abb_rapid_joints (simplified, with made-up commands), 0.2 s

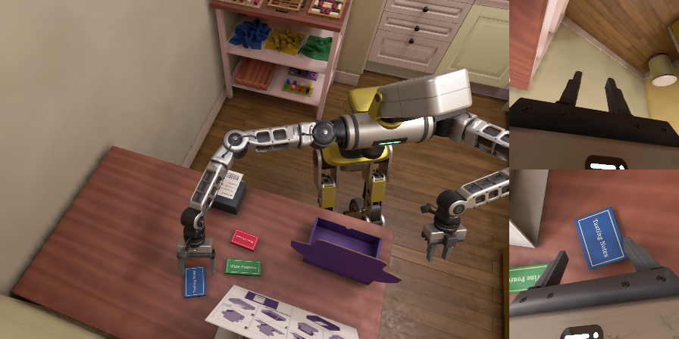R joints 63 94 -75 64 -66 48 -31, 406 -698 903, 57 -8 -82, -13 -99 1, 93. L joints 112 31 -107 114 -105 73 -94, 475 83 975, 50 -1 -86, 2 100 0, 40. Torso joints 362. Base. Camera 722 -508 2059, -51 4 -86, 12 99 -3
T_ROB_R: MoveAbsJ [62.8,93.7,-74.7,63.8,-66.3,48.1,-31.0], v10, fine, tool0;
T_ROB_R: g_MoveTo 92.7;
T_ROB_L: MoveAbsJ [112.2,31.1,-106.9,114.4,-105.2,73.2,-94.5], v10, fine, tool0;
T_ROB_L: g_MoveTo 40.1;
Set_torso [361.9];
Set_base [0.0,0.0,0.0];

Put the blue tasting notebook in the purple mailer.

T_ROB_R: MoveAbsJ [69.1,82.1,-68.0,46.5,-79.0,68.8,-37.2], v400, fine, tool0;
T_ROB_R: g_MoveTo 101.1;
T_ROB_L: MoveAbsJ [112.2,31.2,-106.9,114.5,-105.3,73.2,-94.4], v10, fine, tool0;
